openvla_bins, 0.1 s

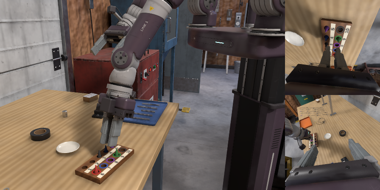R -135 -155 878, -48 74 -46, -81 -18 55, 94. L -92 124 667, -20 98 1, 83 18 -53, 17. Camera 390, 0 -95 -31

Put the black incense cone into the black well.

128 128 128 128 128 128 255 122 130 127 128 128 128 46
